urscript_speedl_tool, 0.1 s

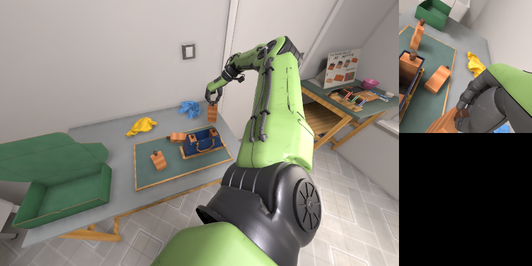R 77 442 619, 0 100 0, -100 0 -7, 9, tips 16 34 124, 24 58 125, 6 58 126, -10 43 56. Base. Head -49 49. Camera 689, 0 75 66, 100 0 0

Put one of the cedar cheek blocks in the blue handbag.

speedl(in_tool([-0.001, 0.000, -0.096, 0.00, 0.00, 0.00]), a=5)
rq_move(255)
set_thumb([0.000, 0.000, 0.000])
set_index([0.000, 0.000, 0.000])
set_middle([0.000, 0.000, 0.000])
set_ring([0.000, 0.000, 0.000])
set_base([0.000, 0.000, 0.00])
set_head([0.00, 0.00])
